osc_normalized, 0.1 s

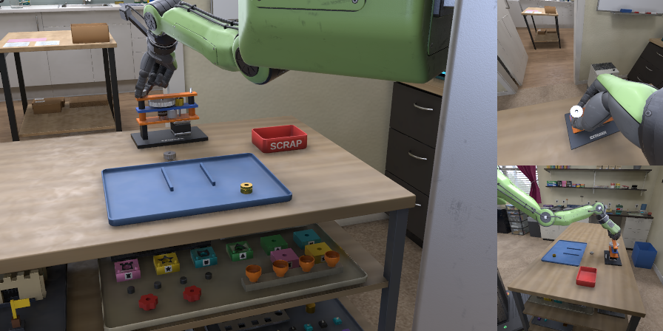R 709 -405 986, 39 25 -89, 34 -93 -11, 13, tips 15 26 125, 15 65 125, 6 43 74, -10 40 66. Base. Camera -135 445 1245, 51 -78 -36, -84 -54 -1

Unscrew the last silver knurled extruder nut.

[-0.006, 0.001, -0.003, 0.003, -0.033, -0.018, 1.00, -0.002, 0.036, -0.007, 0.005, -0.030, -0.009, 0.000, 0.000, -0.011, 0.000, 0.000, -0.011, 0.000, 0.000, 0.000]
